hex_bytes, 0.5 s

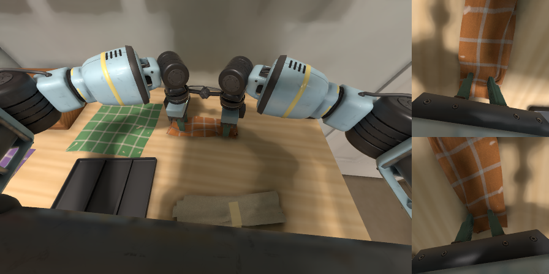R 73 415 327, 0 100 0, 14 0 99, 32. L -83 416 352, 1 100 -1, -14 -1 -99, 32. Base. Head 5 55. Camera 431, 0 82 57, 100 0 0

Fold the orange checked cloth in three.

7FD8017987F48027FEA818048007A98128017FEA6B800800800800800
